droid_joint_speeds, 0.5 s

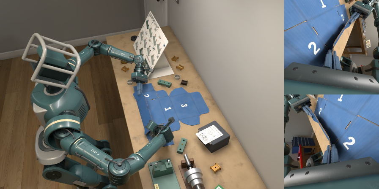R joints 86 52 -97 90 -37 64 -28, 460 -129 43, -19 79 -58, 65 -34 -68, 2. L joints 85 53 -95 88 -37 67 -29, 463 141 44, -20 -80 -57, -66 -33 68, 2. Torso joints 319. Base. Camera 281 -1058 1203, 12 71 -69, 97 -22 -7

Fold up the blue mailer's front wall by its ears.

[0.00, -0.28, -0.09, -0.46, 0.20, 0.40, 0.49, 1.00, -0.01, -0.30, -0.09, -0.48, 0.20, 0.40, 0.52, 1.00, 0.001, -0.001, 0.000, -0.001]
